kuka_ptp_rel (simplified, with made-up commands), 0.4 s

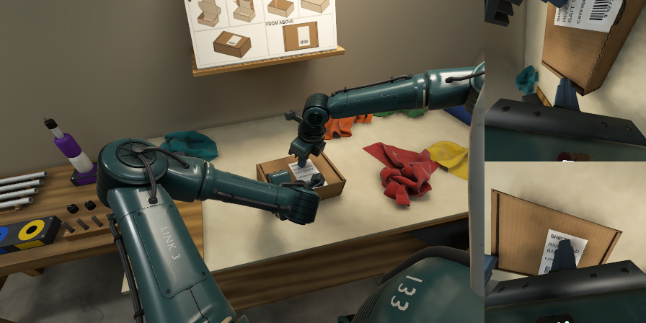R joints 110 9 -123 76 111 -64 24, 545 -36 88, 14 1 -99, 56 -83 7, 0. L joints 106 24 -122 125 40 -80 30, 471 86 88, 75 5 -66, -66 -6 -75, 0. Torso joints 324. Base. Camera 83 212 600, 71 -9 -70, -20 -98 -7

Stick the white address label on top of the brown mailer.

R: PTP_REL {A1 -1.75, A2 -1.21, A3 0.25, A4 -4.06, A5 0.31, A6 -0.60, A7 -2.30}
R: GRIP(1.0)
L: PTP_REL {A1 0.00, A2 0.01, A3 0.02, A4 -0.16, A5 0.08, A6 0.14, A7 -0.12}
SET_torso({t1 -0.9})
